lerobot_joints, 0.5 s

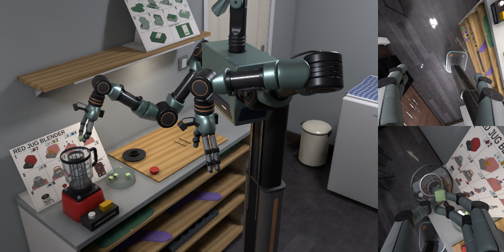R joints 33 1 97 4 -105 91, 631 -230 346, 42 5 -91, 2 -100 -5, 5, tips 0 -16 146, 12 17 146, -12 -6 136. L joints 13 121 139 -59 77 -48, 315 328 505, 0 0 -100, 0 -100 0, 126, tips 0 75 145, 12 -74 147, -12 -74 147. Torso joints 942. Base. Camera 712 1313 1158, -30 -84 -46, -94 34 -2
{"right_j1.pos": 32.9, "right_j2.pos": 1.2, "right_j3.pos": 97.4, "right_j4.pos": 4.2, "right_j5.pos": -105.3, "right_j6.pos": 91.1, "right_grip.pos": 4, "right_thumb_x.pos": 0.0, "right_thumb_y.pos": -15.9, "right_thumb_z.pos": 146.0, "right_index_x.pos": 11.5, "right_index_y.pos": 17.0, "right_index_z.pos": 145.8, "right_middle_x.pos": -11.5, "right_middle_y.pos": -5.6, "right_middle_z.pos": 136.0, "left_j1.pos": 12.9, "left_j2.pos": 121.1, "left_j3.pos": 138.9, "left_j4.pos": -59.3, "left_j5.pos": 76.6, "left_j6.pos": -48.3, "left_grip.pos": 100, "left_thumb_x.pos": 0.0, "left_thumb_y.pos": 75.1, "left_thumb_z.pos": 145.5, "left_index_x.pos": 11.5, "left_index_y.pos": -74.1, "left_index_z.pos": 146.5, "left_middle_x.pos": -11.5, "left_middle_y.pos": -74.1, "left_middle_z.pos": 146.5, "t1.pos": 942.0, "forward.pos": 0.0, "left.pos": 0.0, "turn_left.pos": 0.0}

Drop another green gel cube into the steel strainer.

{"right_j1.pos": 47.4, "right_j2.pos": -4.3, "right_j3.pos": 66.5, "right_j4.pos": -3.2, "right_j5.pos": -103.8, "right_j6.pos": 91.4, "right_grip.pos": 0, "right_thumb_x.pos": 0.0, "right_thumb_y.pos": -12.9, "right_thumb_z.pos": 144.8, "right_index_x.pos": 11.5, "right_index_y.pos": 11.9, "right_index_z.pos": 144.0, "right_middle_x.pos": -11.5, "right_middle_y.pos": -5.1, "right_middle_z.pos": 136.1, "left_j1.pos": 13.3, "left_j2.pos": 120.3, "left_j3.pos": 139.1, "left_j4.pos": -59.5, "left_j5.pos": 77.3, "left_j6.pos": -48.0, "left_grip.pos": 100, "left_thumb_x.pos": 0.0, "left_thumb_y.pos": 75.1, "left_thumb_z.pos": 145.4, "left_index_x.pos": 11.5, "left_index_y.pos": -74.1, "left_index_z.pos": 146.5, "left_middle_x.pos": -11.5, "left_middle_y.pos": -74.1, "left_middle_z.pos": 146.5, "t1.pos": 942.0, "forward.pos": -0.1, "left.pos": 0.0, "turn_left.pos": 0.0}
